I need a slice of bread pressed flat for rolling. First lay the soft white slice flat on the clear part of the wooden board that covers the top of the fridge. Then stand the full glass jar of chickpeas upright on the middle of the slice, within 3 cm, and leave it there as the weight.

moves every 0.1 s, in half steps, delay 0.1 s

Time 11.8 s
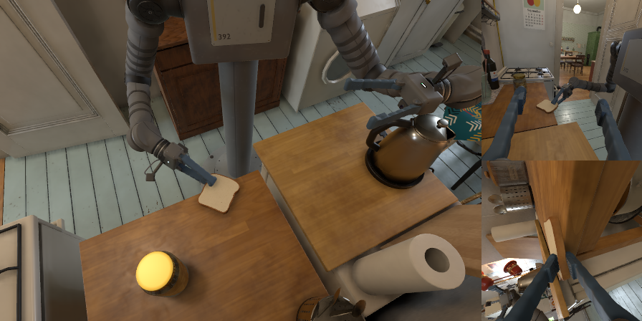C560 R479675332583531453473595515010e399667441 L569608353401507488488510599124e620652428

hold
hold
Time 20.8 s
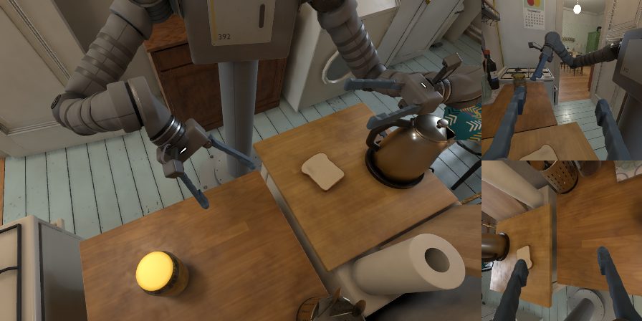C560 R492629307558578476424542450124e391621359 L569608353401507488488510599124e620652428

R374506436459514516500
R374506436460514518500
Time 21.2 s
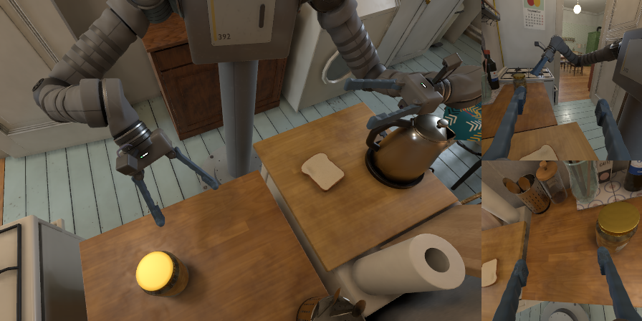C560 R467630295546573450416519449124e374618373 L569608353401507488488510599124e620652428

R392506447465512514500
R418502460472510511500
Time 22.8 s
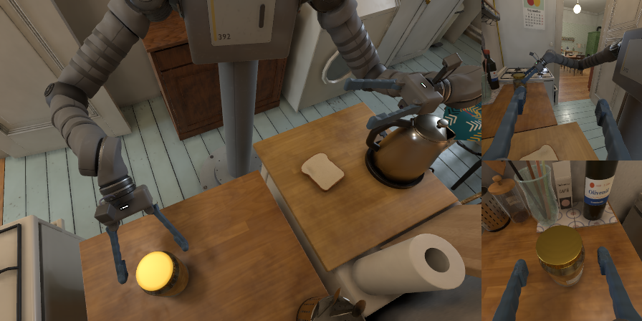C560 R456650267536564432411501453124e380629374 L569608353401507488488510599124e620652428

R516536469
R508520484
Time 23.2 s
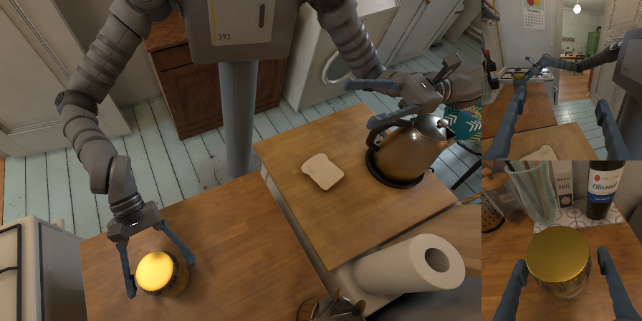C560 R458655263536563432411500454124e384632372 L569608353401507488488510599124e620652428

hold
R500500500500500500460
R500502500500500500460
R501502498500500500460
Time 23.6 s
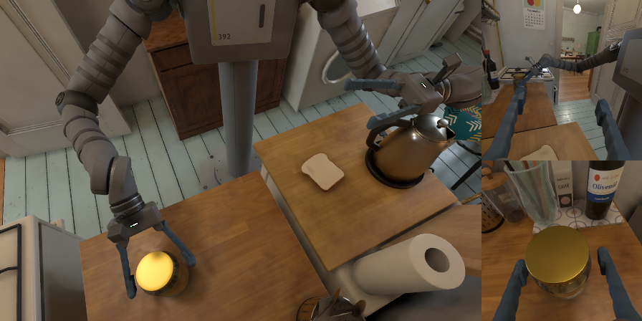C560 R458655263536563431411500454124e384632372 L569608353401507488488510599124e620652428

hold
hold
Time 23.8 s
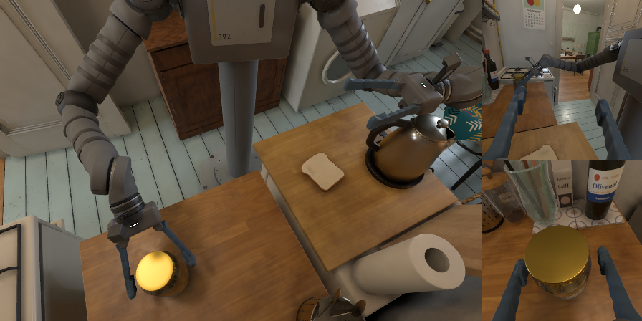C560 R458655263536563431411500454117e384632372 L569608353401507488488510599124e620652428

R500498500500500500464
hold
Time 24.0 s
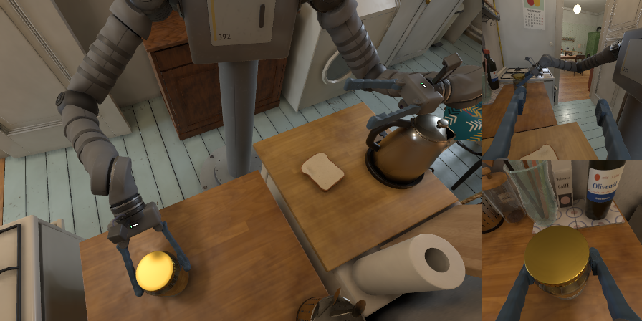C560 R458655263536563431411500454092e384632372 L569608353401507488488510599124e620652428

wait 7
R500490500
R499478502
R499458502
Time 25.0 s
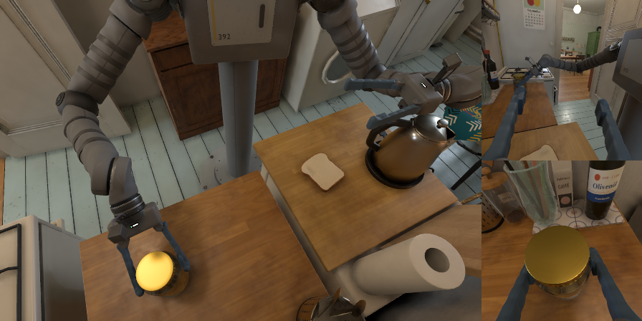C560 R458655263536563432411500454092e384632372 L569608353401507488488510599124e620652428

R500436500e497480487
R498424499
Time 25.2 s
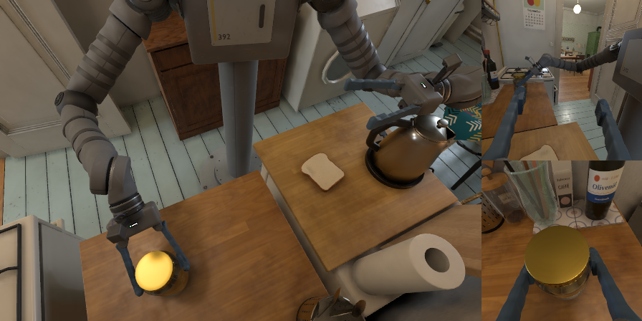C560 R458652263536564432411501454092e384630371 L569608353401507488488510599124e620652428

R498422501
R499434502
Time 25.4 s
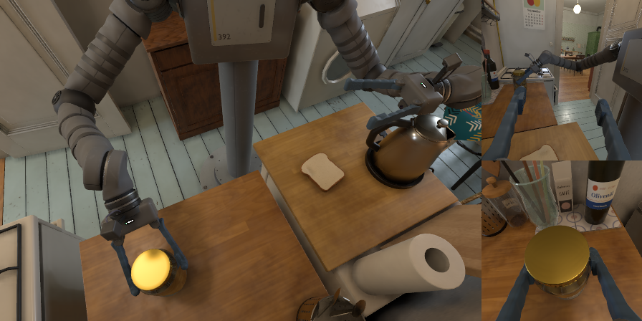C560 R458646263536564432411501454092e384628369 L569608353401507488488510599124e620652428

R499452502
hold
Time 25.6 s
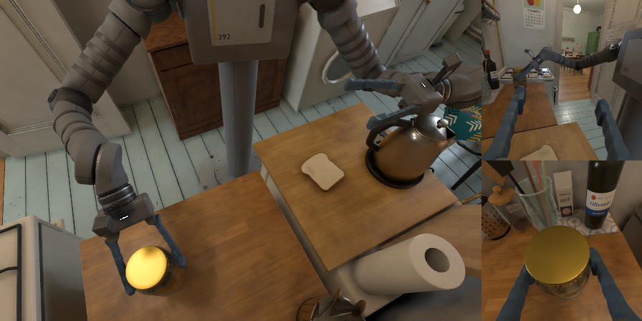C560 R458641263536563432411500454092e383626369 L569608353401507488488510599124e620652428

hold
R499492502
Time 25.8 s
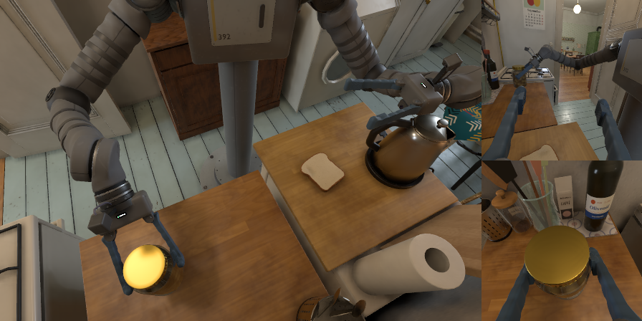C560 R458639263536563432411500454092e383625368 L569608353401507488488510599124e620652428

hold
hold
R510494509500498500500
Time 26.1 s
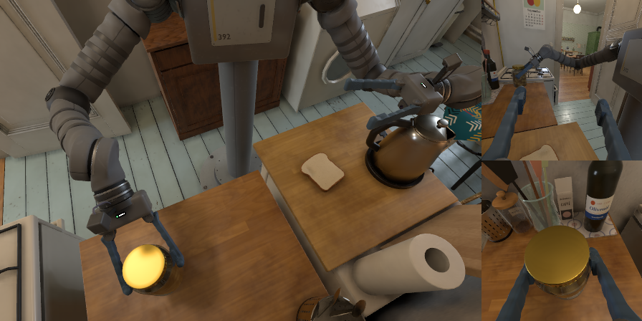C560 R458639263536563432411500454092e383625368 L569608353401507488488510599124e620652428

R524496519500494500500
R550496536500488500500
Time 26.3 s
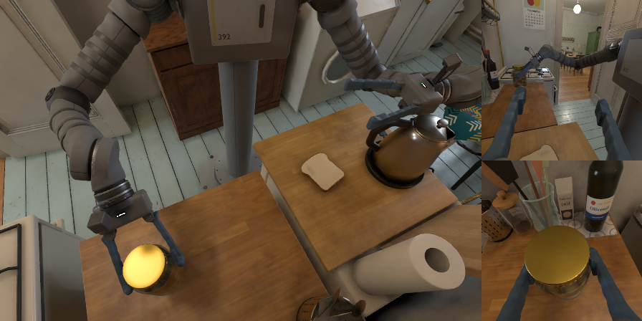C560 R459639264537563432412500453092e383625368 L569608353401507488488510599124e620652428

R575496553500480500500
R596496567500476500500
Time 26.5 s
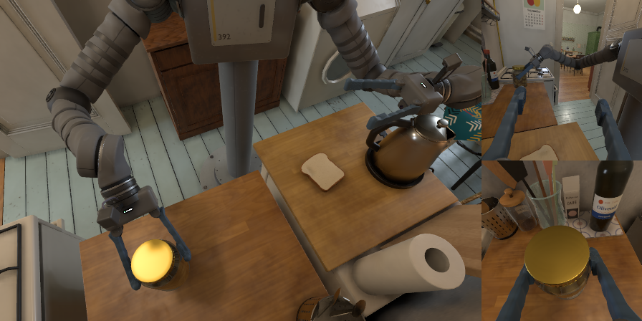C560 R465639267540563434414500449092e384626368 L569608353401507488488510599124e620652428

R608494576500472500500
R613494580500470500500
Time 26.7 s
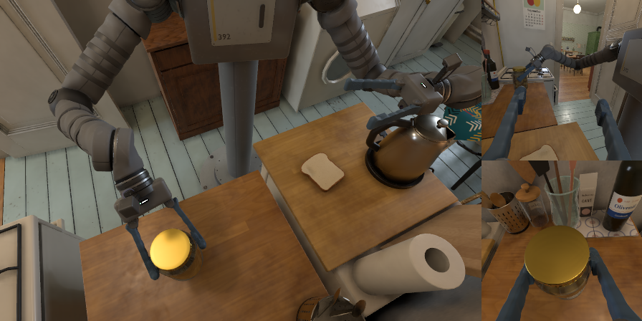C560 R471639272544563436417500444092e385626367 L569608353401507488488510599124e620652428

R615494582500468500500
R613496582500468500500
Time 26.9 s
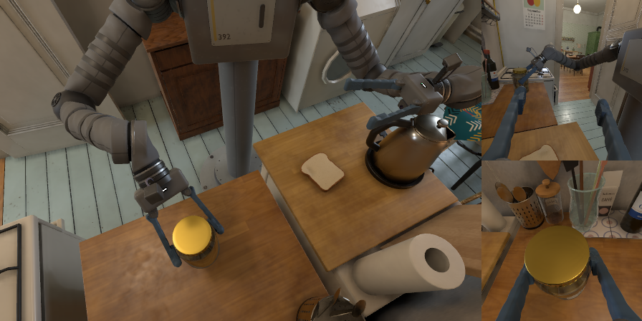C560 R481639279549563440423500437092e387627366 L569608353401507488488510599124e620652428

R613496582500470500500
R613496582500470500500
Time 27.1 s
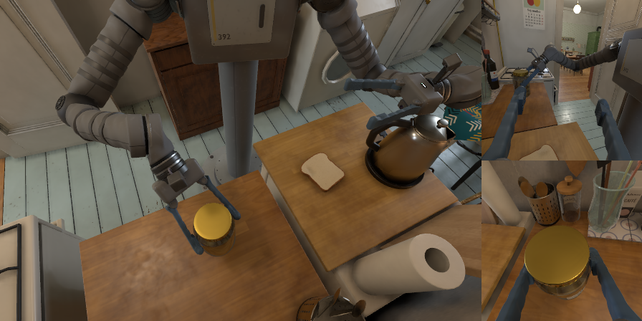C560 R491639286554563445429500429092e390628365 L569608353401507488488510599124e620652428

R613494582500470500500
R613494582500468500500
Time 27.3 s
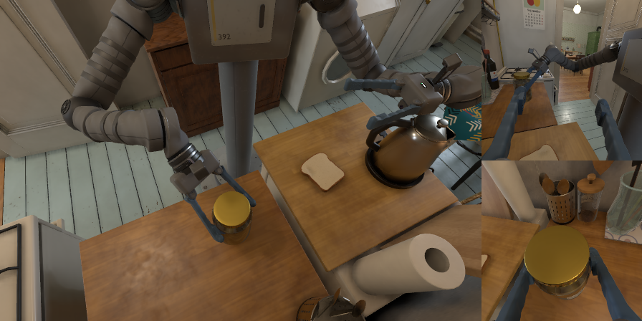C560 R504639295560564451437500422092e395629361 L569608353401507488488510599124e620652428

R613494580501470498500
R613496582501470498500
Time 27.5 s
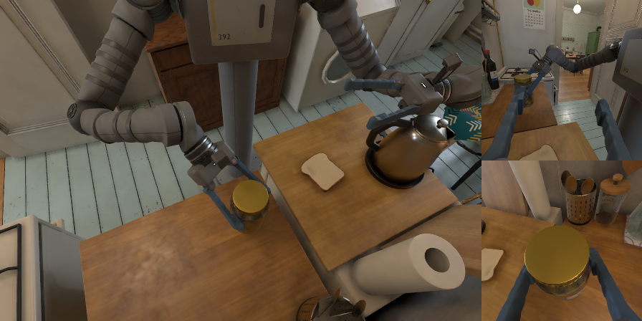C560 R513639301564563457445500417092e400630359 L569608353401507488488510599124e620652428

R613496582501470498500e571516475
R610494583500470500500
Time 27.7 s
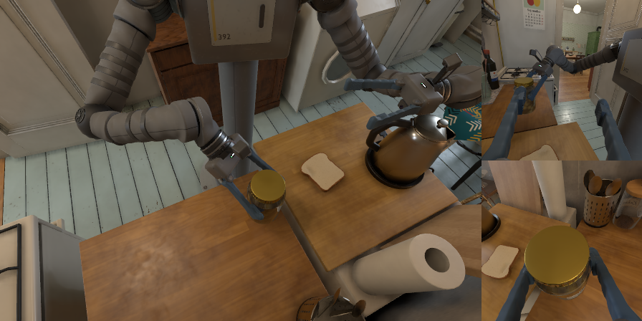C560 R523639308568563463452500412092e406631357 L569608353401507488488510599124e620652428

R611494581500470500500
R611494581500470500500
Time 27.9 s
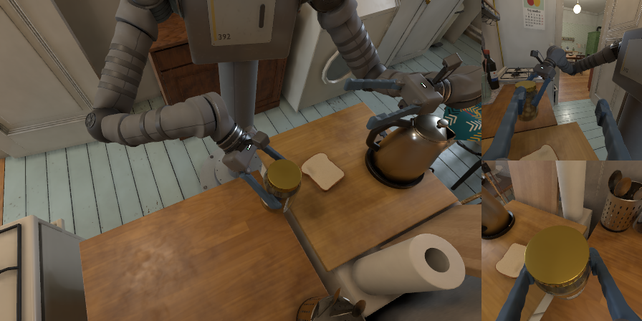C560 R533639316571563469460500408092e413632354 L569608353401507488488510599124e620652428

R611494581500468500500
R611496581500468500500
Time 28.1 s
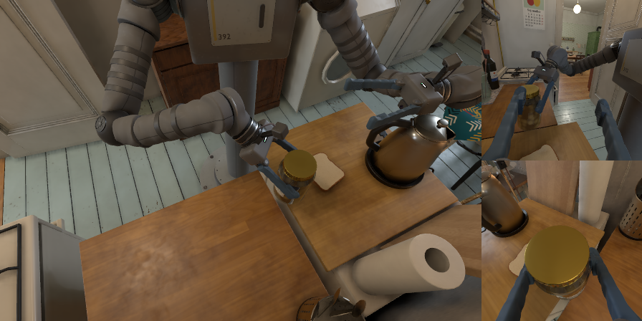C560 R543639323574563476469500405092e420632352 L569608353401507488488510599124e620652428

R611496581500470500500
R609496581501472498500
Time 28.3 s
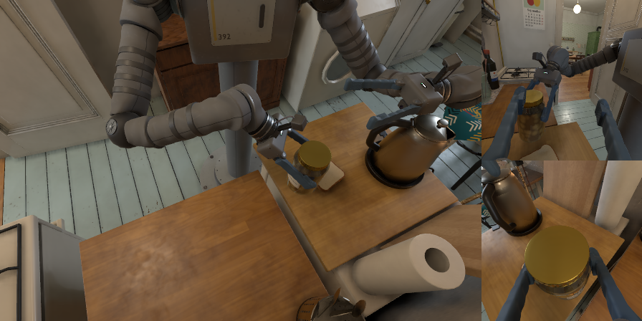C560 R553639329575564483478500402092e428632351 L569608353401507488488510599124e620652428

R602500577501472498500
R574520557500480500500
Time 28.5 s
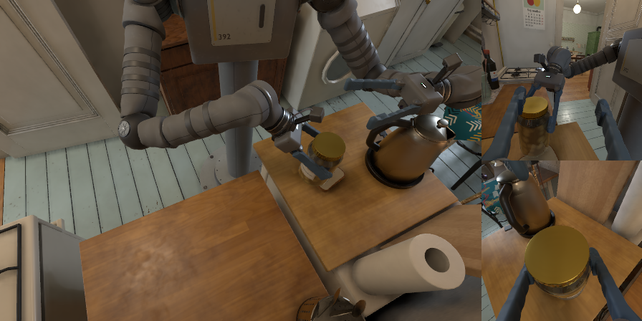C560 R560639335576563488484500401092e432632350 L569608353401507488488510599124e620652428

R541540532500488500500e533528517
R513548512e509534521
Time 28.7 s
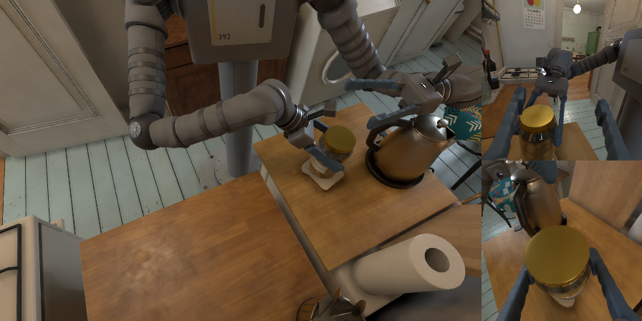C560 R567642340577564493491500400092e440633350 L569608353401507488488510599124e620652428

R501538502e497530518
R498518499e496512507
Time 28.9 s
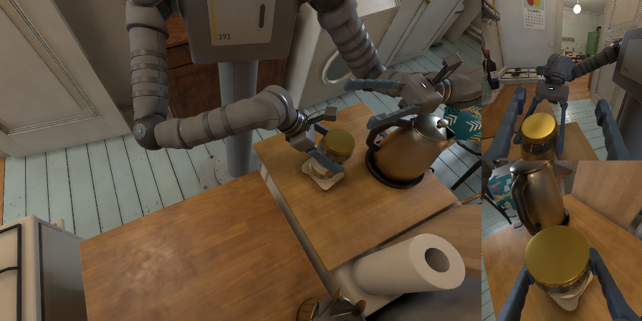C560 R568646341577563494492500400092e440637353 L569608353401507488488510599124e620652428

R498506499e498502501
Re498498499
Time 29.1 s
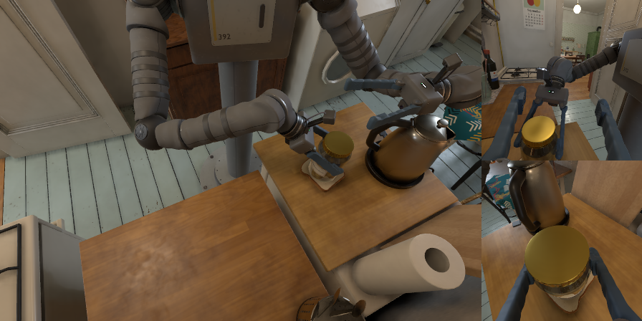C560 R568647341577563494492500400092e440637353 L569608353401507488488510599124e620652428

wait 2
R500502500500500500532
hold
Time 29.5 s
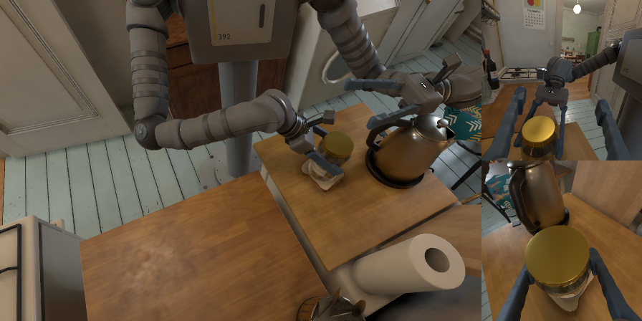C560 R568647341577563494492500400092e440637353 L569608353401507488488510599124e620652428

hold
hold
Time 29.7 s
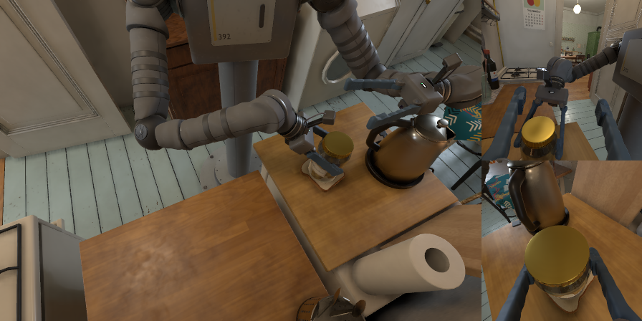C560 R568647341577563494492500400092e440637353 L569608353401507488488510599124e620652428

hold
hold
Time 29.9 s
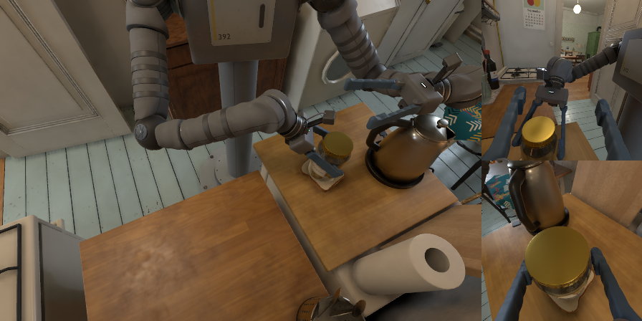C560 R568647341577563494492500400124e440637353 L569608353401507488488510599124e620652428

R498502501
R491494502
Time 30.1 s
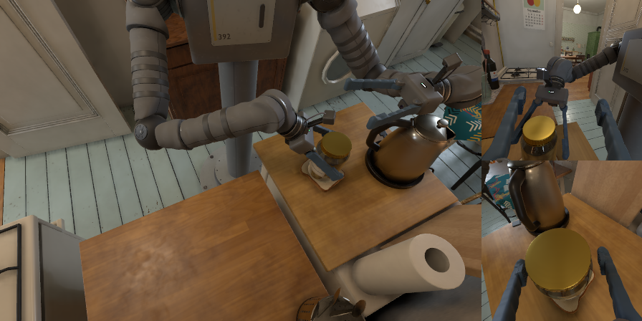C560 R568647341577563494492500400124e440637353 L569608353401507488488510599124e620652428

R483482502
R468460502
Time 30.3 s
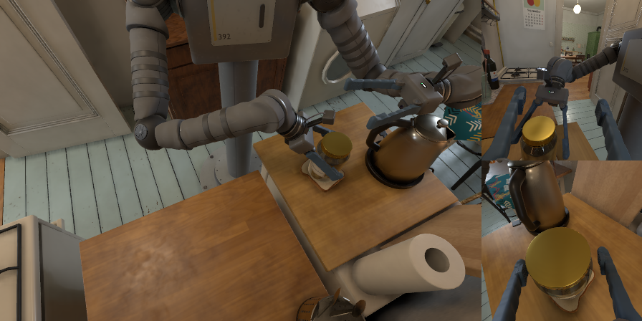C560 R567647341577563494492500400124e440637353 L569608353401507488488510599124e620652428

R451440504
R437420504
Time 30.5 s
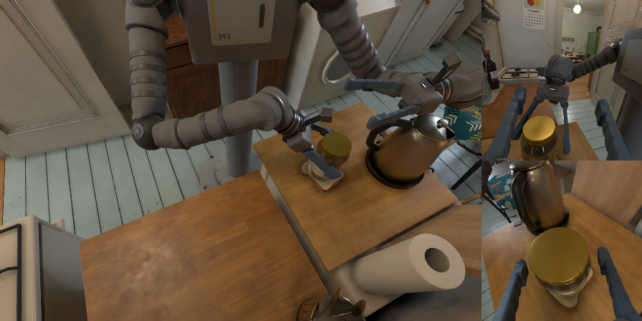C560 R565645341577563494492500400124e438636352 L569608353401507488488510599124e620652428

R428410506
R430410506
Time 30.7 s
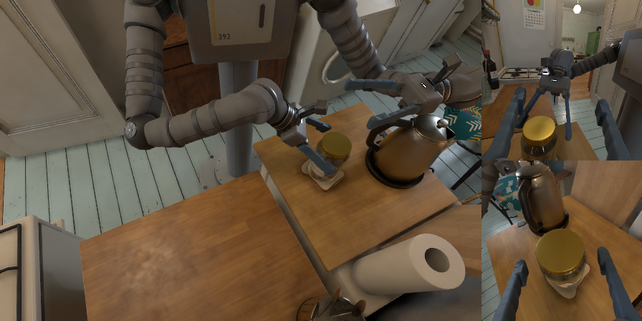C560 R559636341577563494492500400124e432631349 L569608353401507488488510599124e620652428

R436420506
R451440506
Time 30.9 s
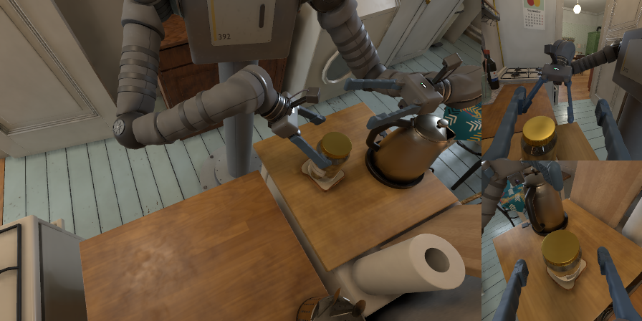C560 R554630342577563494492500400124e429628348 L569608353401507488488510599124e620652428

R466460503
R483480502
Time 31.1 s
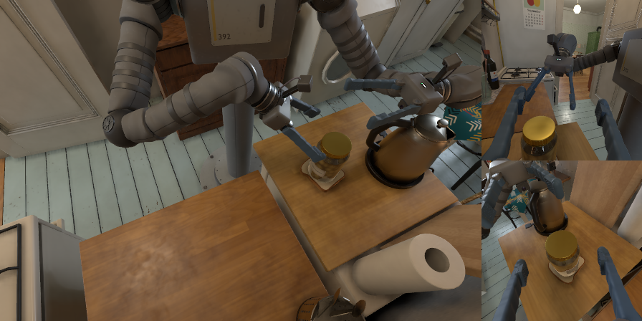C560 R549624342577563494492500400124e426625347 L569608353401507488488510599124e620652428

hold
hold
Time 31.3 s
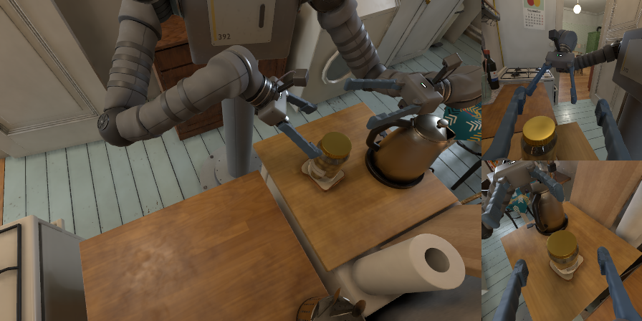C560 R547622342577563494492500400124e424623347 L569608353401507488488510599124e620652428

R500500500
hold
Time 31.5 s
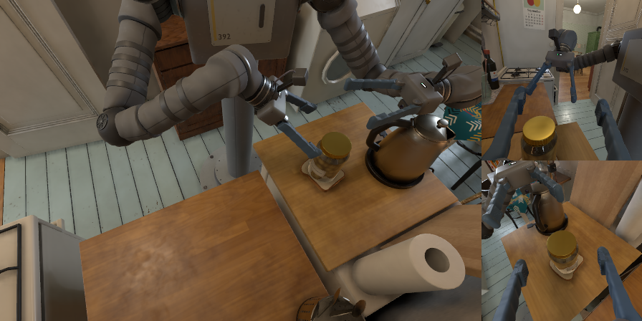C560 R547621342577563494492500400124e424623347 L569608353401507488488510599124e620652428

hold
hold
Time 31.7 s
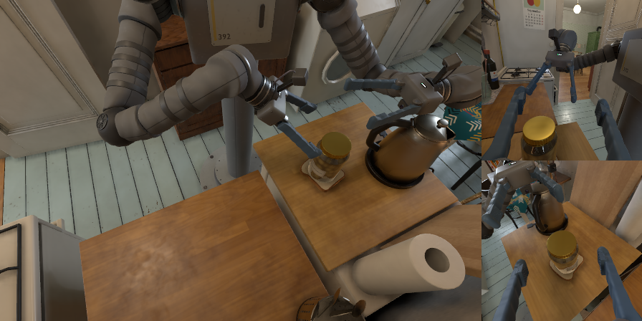C560 R547621342577563494492500400124e424623347 L569608353401507488488510599124e620652428

hold
hold
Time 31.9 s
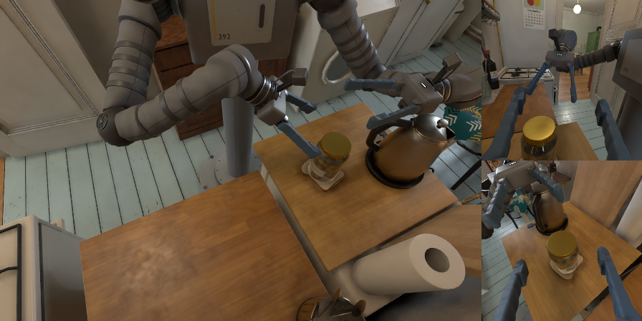C560 R547621342577563494492500400124e424623347 L569608353401507488488510599124e620652428

hold
hold
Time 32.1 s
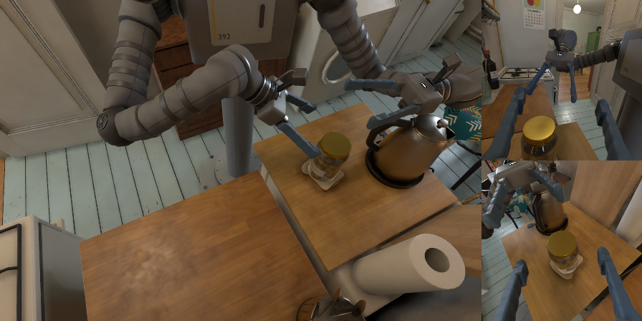C560 R547621342577563494492500400124e424623347 L569608353401507488488510599124e620652428

done
